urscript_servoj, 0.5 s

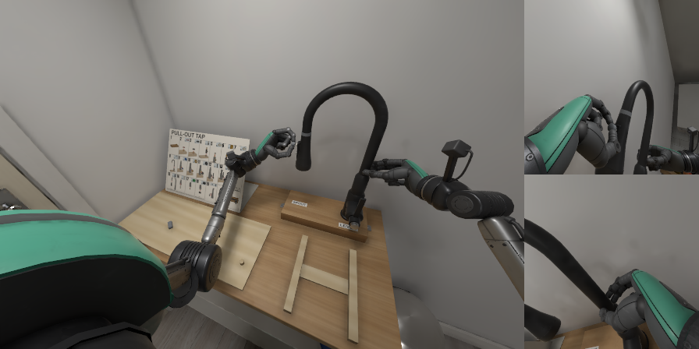R joints 43 19 -31 92 47 -44 65, 630 17 1033, 15 90 -40, 99 -16 1, 19, tips 20 29 124, 22 64 125, 6 62 124, -10 41 61, -22 40 56. L joints 34 13 18 72 115 -69 -33, 595 236 1084, 18 -98 0, -70 -13 -71, 3, tips 18 -34 106, 19 -59 108, 6 -45 63, -10 -43 56, -22 -42 51. Torso joints 269. Base. Head 32 31. Camera 118 47 1339, 67 46 -59, 53 -84 -5
servoj([0.7568, 0.3279, -0.5437, 1.6030, 0.8118, -0.7653, 1.1315]) # right
rq_move(204) # right
set_thumb([0.020, 0.029, 0.124]) # right
set_index([0.022, 0.064, 0.125]) # right
set_middle([0.006, 0.062, 0.124]) # right
set_ring([-0.010, 0.041, 0.061]) # right
set_little([-0.022, 0.040, 0.056]) # right
servoj([0.5898, 0.2263, 0.3211, 1.2647, 1.9991, -1.2129, -0.5767]) # left
rq_move(247) # left
set_thumb([0.018, -0.034, 0.106]) # left
set_index([0.019, -0.059, 0.108]) # left
set_middle([0.006, -0.045, 0.063]) # left
set_ring([-0.010, -0.043, 0.056]) # left
set_little([-0.022, -0.042, 0.051]) # left
set_torso([0.269])
set_base([0.000, 0.000, 0.0000])
set_head([0.5662, 0.5472])

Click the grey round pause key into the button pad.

servoj([0.7625, 0.3162, -0.5503, 1.5921, 0.7998, -0.7621, 1.1347]) # right
rq_move(243) # right
set_thumb([0.022, 0.040, 0.122]) # right
set_index([0.023, 0.059, 0.124]) # right
set_middle([0.006, 0.059, 0.123]) # right
set_ring([-0.010, 0.041, 0.062]) # right
set_little([-0.021, 0.040, 0.055]) # right
servoj([0.5622, 0.2384, 0.3115, 1.3213, 1.9527, -1.1685, -0.5601]) # left
rq_move(255) # left
set_thumb([0.019, -0.044, 0.102]) # left
set_index([0.020, -0.050, 0.104]) # left
set_ring([-0.010, -0.044, 0.056]) # left
set_base([0.000, 0.000, 0.0001])
